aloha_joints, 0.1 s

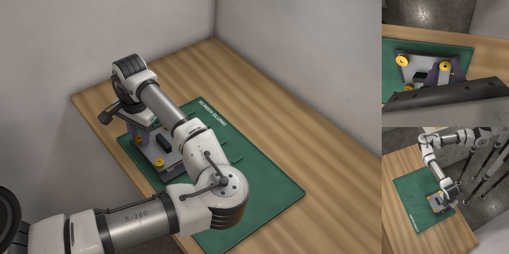R joints 11 88 -86 113 -90 94 -109, 559 324 54, 0 0 -100, -52 86 0, 32. Torso joints 628. Base. Camera 399 -345 819, 29 62 -73, 91 -41 1
[0.192, 1.544, -1.504, 1.978, -1.571, 1.645, -1.898, 0.29, 0.628, 0.000, 0.000, 0.000]

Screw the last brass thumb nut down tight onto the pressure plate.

[0.193, 1.549, -1.508, 1.978, -1.569, 1.637, -2.343, 0.29, 0.629, 0.000, 0.000, 0.000]
